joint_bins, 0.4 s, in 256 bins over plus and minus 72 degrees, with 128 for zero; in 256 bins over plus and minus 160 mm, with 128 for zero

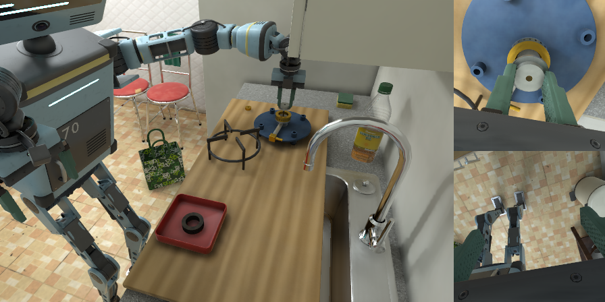R joints 5 133 31 127 132 -76 48, 334 -274 265, 0 0 -100, 0 -100 0, 110. L joints 119 41 -106 47 -79 91 -73, 610 455 149, -1 1 -100, 98 21 -1, 31. Torso joints 473. Base. Camera 819 -488 669, -34 71 -62, 91 41 -2

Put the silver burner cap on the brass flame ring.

128 128 128 128 128 128 128 255 127 129 128 130 128 127 129 0 128 128 128 128
